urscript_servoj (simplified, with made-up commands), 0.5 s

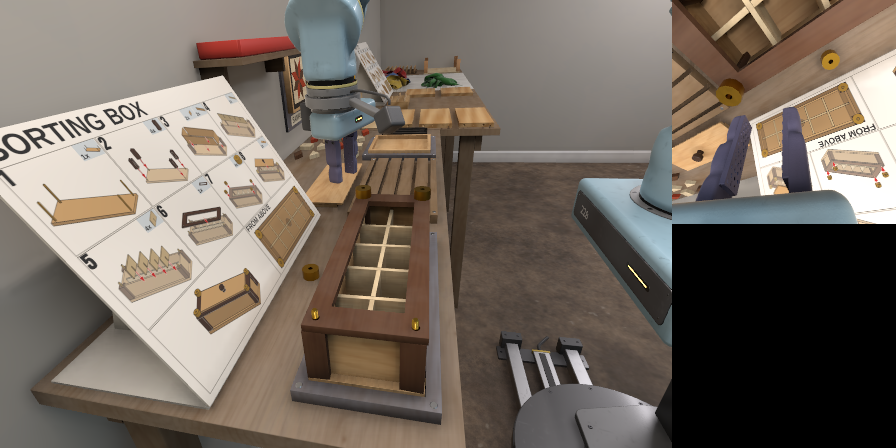R joints -16 35 -5 103 -11 49 18, 561 98 126, 1 -3 -100, 35 94 -3, 29. Torso joints 528. Base. Camera 443 574 297, 23 -86 -46, -97 -22 -7
servoj([-0.2722, 0.6117, -0.0911, 1.7953, -0.1983, 0.8536, 0.3110])
rq_move(151)
set_torso([0.528])
set_base([0.000, 0.000, 0.0000])

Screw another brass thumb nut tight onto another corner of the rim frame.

servoj([-0.1437, 0.6434, 0.1543, 1.7338, -0.4483, 0.9136, -0.4592])
